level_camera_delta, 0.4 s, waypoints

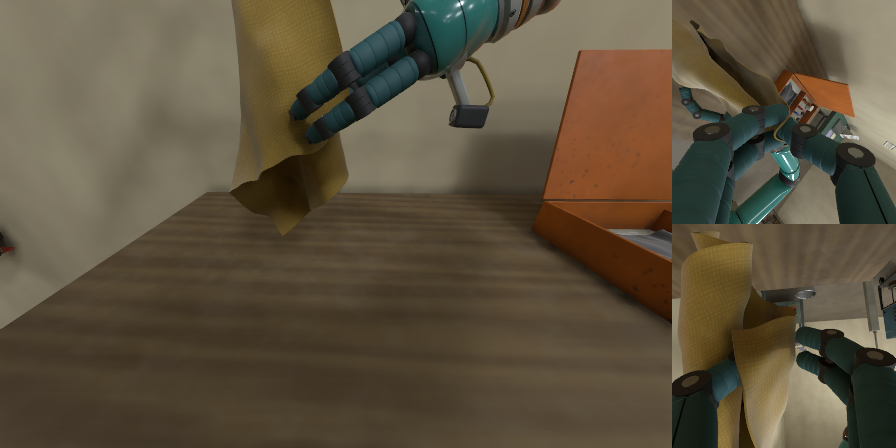R -18 12 237, -85 53 6, -8 -1 -100, 20, tips 0 -20 145, 12 18 146, -12 18 146. L -78 -262 299, 65 70 29, 50 -68 53, 0, tips 0 1 142, 12 -5 145, -12 -5 145. Base. Head 0 28. Camera 271, 0 47 88, 100 0 0

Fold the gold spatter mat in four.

R507501499500500500499t500500500i500500500m500500500 L500500500t500484490i500517491m500516491 B500500500
